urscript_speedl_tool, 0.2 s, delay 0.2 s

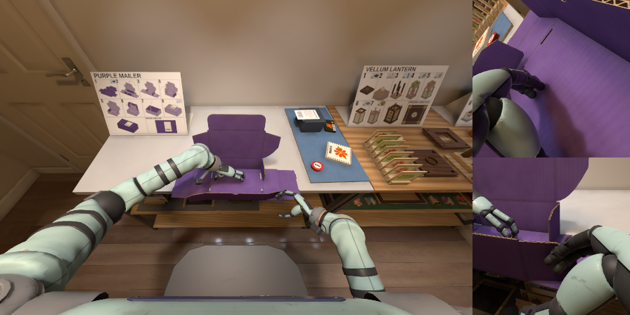R 158 563 207, -77 63 7, 2 -9 100, 49, tips 13 7 104, 18 70 105, 4 69 105. L -33 606 334, 1 100 7, -100 1 1, 81, tips 12 20 97, 17 -99 98, 1 -100 97. Base. Head 0 49. Camera 1411, 0 80 60, 100 0 0

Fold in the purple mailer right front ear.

speedl(in_tool([0.044, 0.082, 0.055, 0.00, 0.00, 0.00]), a=5) # right
rq_move(97) # right
set_thumb([0.000, 0.000, 0.000]) # right
set_index([0.000, 0.000, 0.000]) # right
set_middle([0.000, 0.006, -0.001]) # right
speedl(in_tool([0.000, 0.000, 0.000, 0.00, 0.00, 0.00]), a=5) # left
rq_move(0) # left
set_thumb([0.000, 0.000, 0.000]) # left
set_index([0.000, 0.000, 0.000]) # left
set_middle([0.000, 0.000, 0.000]) # left
set_base([0.000, 0.000, 0.00])
set_head([0.00, 0.00])
